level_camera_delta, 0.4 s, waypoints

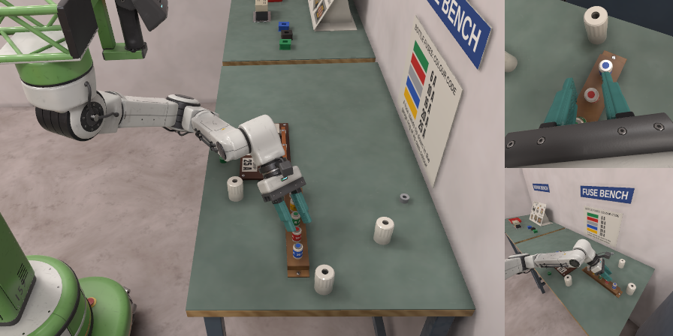R 76 787 717, 38 73 -57, -83 0 -55, 36. Base. Camera 871, -2 65 76, 100 4 0

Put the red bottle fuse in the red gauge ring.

R500536501500500500500 B500500500
